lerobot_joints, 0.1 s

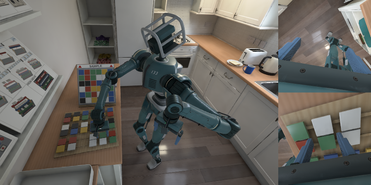R joints 83 -13 -108 42 -81 74 -18, 523 86 53, -2 1 -100, 96 -29 -2, 57. L joints 128 97 -99 128 -75 115 -125, 271 401 296, 0 0 -100, 34 -94 0, 110. Torso joints 470. Base. Camera 605 672 876, -41 -67 -62, -87 49 4
{"right_j1.pos": 82.9, "right_j2.pos": -12.9, "right_j3.pos": -108.0, "right_j4.pos": 42.2, "right_j5.pos": -81.3, "right_j6.pos": 74.1, "right_j7.pos": -18.2, "right_grip.pos": 52, "left_j1.pos": 127.9, "left_j2.pos": 96.6, "left_j3.pos": -99.2, "left_j4.pos": 127.8, "left_j5.pos": -75.0, "left_j6.pos": 115.1, "left_j7.pos": -125.1, "left_grip.pos": 100, "t1.pos": 470.2, "forward.pos": 0.0, "left.pos": 0.0, "turn_left.pos": 0.0}

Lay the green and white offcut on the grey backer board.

{"right_j1.pos": 81.9, "right_j2.pos": -13.3, "right_j3.pos": -108.3, "right_j4.pos": 41.0, "right_j5.pos": -81.6, "right_j6.pos": 73.5, "right_j7.pos": -18.8, "right_grip.pos": 52, "left_j1.pos": 127.9, "left_j2.pos": 96.6, "left_j3.pos": -99.2, "left_j4.pos": 127.8, "left_j5.pos": -75.0, "left_j6.pos": 115.1, "left_j7.pos": -125.1, "left_grip.pos": 100, "t1.pos": 470.1, "forward.pos": 0.0, "left.pos": 0.1, "turn_left.pos": 0.0}
